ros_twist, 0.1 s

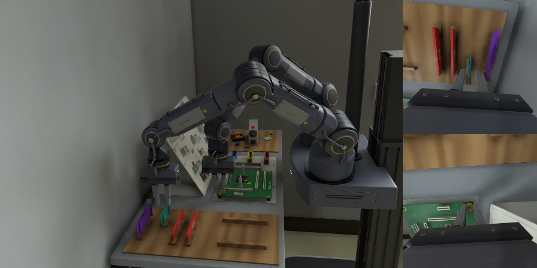R 428 164 32, 0 0 -100, 100 2 0, 16. L 581 344 83, 0 -1 -100, 100 -2 0, 24. Base. Camera 257 1326 679, 18 -92 -35, -98 -17 -5

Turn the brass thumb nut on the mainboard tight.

right_twist: {linear: {x: 0.000, y: 0.000, z: 0.000}, angular: {x: 0.00, y: 0.00, z: 0.00}}
right_gripper: {position: 0.031}
left_twist: {linear: {x: 0.000, y: 0.000, z: 0.000}, angular: {x: 0.00, y: 0.00, z: 0.00}}
left_gripper: {position: 0.024}
cmd_vel: {linear: {x: 0.000, y: 0.000}, angular: {z: 0.00}}
